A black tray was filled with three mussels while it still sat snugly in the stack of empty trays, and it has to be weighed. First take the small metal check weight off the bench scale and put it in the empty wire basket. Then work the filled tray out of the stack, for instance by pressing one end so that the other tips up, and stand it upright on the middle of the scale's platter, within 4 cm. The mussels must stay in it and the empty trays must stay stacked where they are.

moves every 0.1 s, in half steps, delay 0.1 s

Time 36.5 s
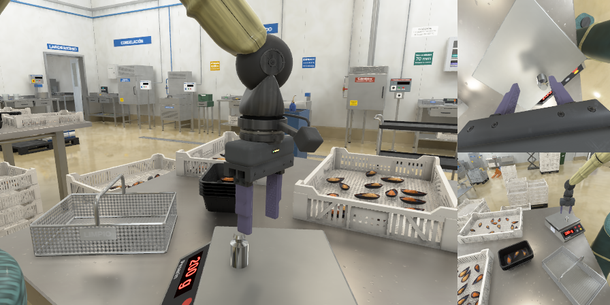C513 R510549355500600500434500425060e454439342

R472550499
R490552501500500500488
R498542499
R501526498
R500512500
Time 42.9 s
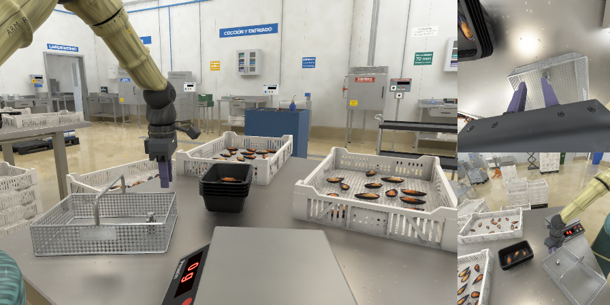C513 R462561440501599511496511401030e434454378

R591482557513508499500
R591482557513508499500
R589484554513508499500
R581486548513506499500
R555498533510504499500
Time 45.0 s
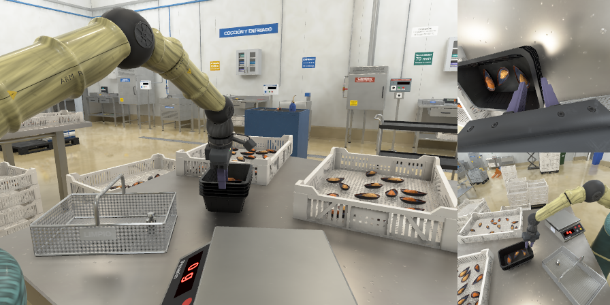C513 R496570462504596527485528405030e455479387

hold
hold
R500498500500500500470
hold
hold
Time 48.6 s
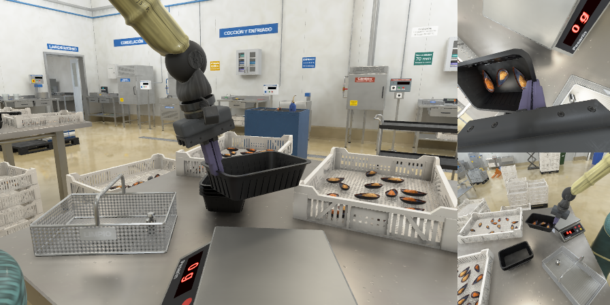C513 R494543400524596514417528453001e431437355

R494500396497536501500
R495500394499538502500
R497498395500536500500
R496500397498536499500
R496516418498534499500
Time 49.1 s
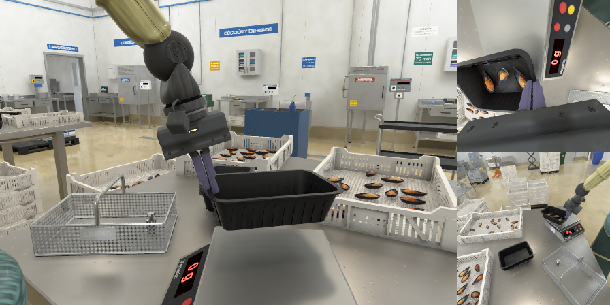C513 R493543370527596505405527484001e427431344

R497532446498530499500
R500538474498522499500
R500534493500514500500
R499526497500508500500
R501518498
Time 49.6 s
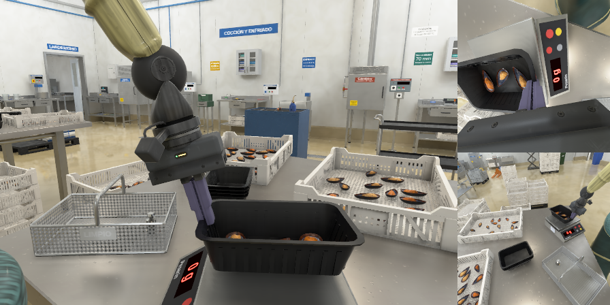C513 R492551357528596498404528508001e429432347

R500510500
hold
hold
R500502500
R500504500500500500525
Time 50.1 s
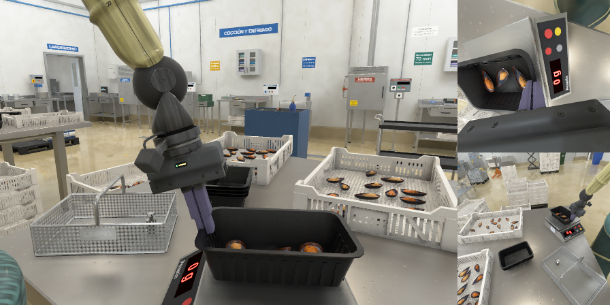C513 R492553357528596498404528509001e431433348

hold
R500502500
hold
R500498500
R497488501
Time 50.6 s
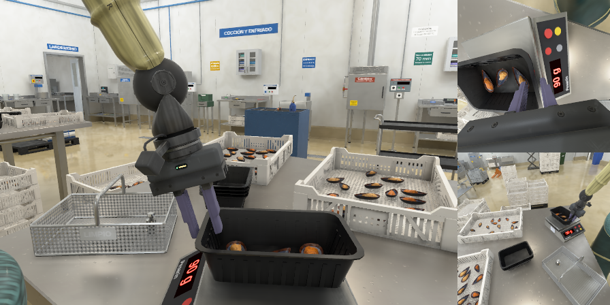C513 R492554357527596498404528509026e432433349

R493474500
R486452500e451482480
R480432501e438476464
R478424505
R480426501
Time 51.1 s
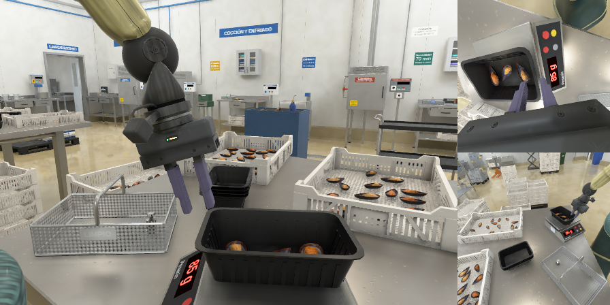C513 R488542358527596498404528509026e422430343

R486444500e479480434
R491466499498500499500e497488450
R497484501
hold
hold
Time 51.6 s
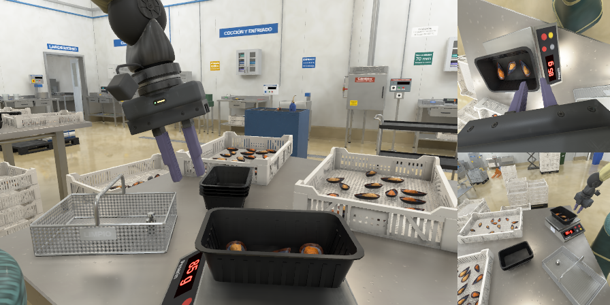C513 R485531358528596498404528509026e416425329

hold
hold
hold
hold
hold
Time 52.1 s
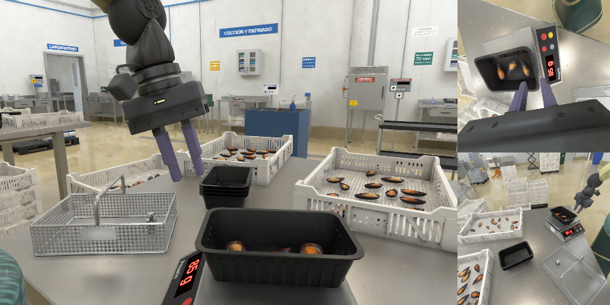C513 R485531358528596497404528509026e416425329

hold
hold
hold
hold
hold
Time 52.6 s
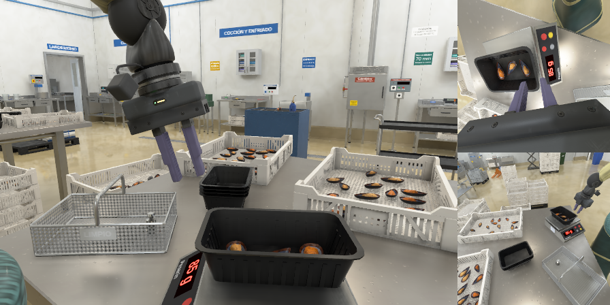C513 R485531358528596497404528509026e416425329

done
